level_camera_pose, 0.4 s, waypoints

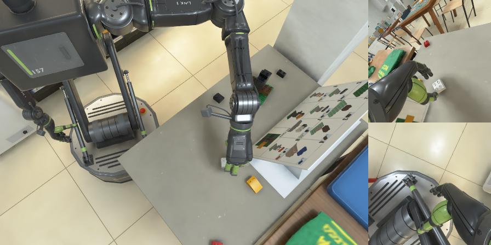R -597 1244 492, 75 63 21, -51 74 -44, 96, tips 15 -12 123, 21 106 124, 4 106 125, -13 107 122, -28 104 102. L 134 828 232, 0 100 -1, 4 1 100, 45, tips 15 -17 124, 24 -77 126, 6 -77 125, -10 -40 66, -22 -39 59. Base. Camera 1624, -1 92 40, 100 2 0
R351811373575563521449574456096t500500500i500500500m500500500r500500500l500500500 L534707308500600499504501600045t500500500i500500500m500500500r500500500l500500500 B500500500

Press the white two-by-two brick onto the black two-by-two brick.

L534708308500600499503501600045i500499500r500500499
